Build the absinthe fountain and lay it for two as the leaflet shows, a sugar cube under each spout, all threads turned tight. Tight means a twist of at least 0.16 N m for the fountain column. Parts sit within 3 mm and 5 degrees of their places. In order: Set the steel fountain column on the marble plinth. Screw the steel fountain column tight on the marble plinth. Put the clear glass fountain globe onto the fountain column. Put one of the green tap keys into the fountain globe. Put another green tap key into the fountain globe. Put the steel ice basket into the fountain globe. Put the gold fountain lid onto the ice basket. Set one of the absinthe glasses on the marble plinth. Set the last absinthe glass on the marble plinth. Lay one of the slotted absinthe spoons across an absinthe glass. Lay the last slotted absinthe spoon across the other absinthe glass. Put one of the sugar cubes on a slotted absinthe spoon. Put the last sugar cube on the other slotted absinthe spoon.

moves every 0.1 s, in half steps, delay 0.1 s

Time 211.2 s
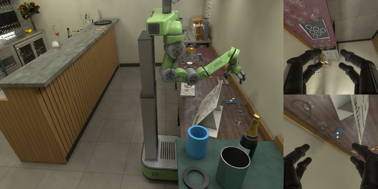C532 R662678552536589527442499581099t519442647i518558647m482558647r482442647e569652526 L571627774526571565407500537042t518529647i518471647m482472646r482528646e554633676

R505572425502516494500
R501574428502516496500
R499576430500514496500
R497574430500514496500
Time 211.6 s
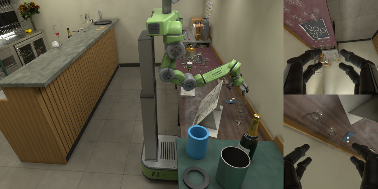C532 R664694536541588524451499587099t519442647i518558647m482558647r482442647e564659522 L571627774526571565407500537042t518529647i518471647m482472646r482528646e554633676

R495572436500512496500
R494566442500510498500
R495556452500510498500
R495542462500508498500
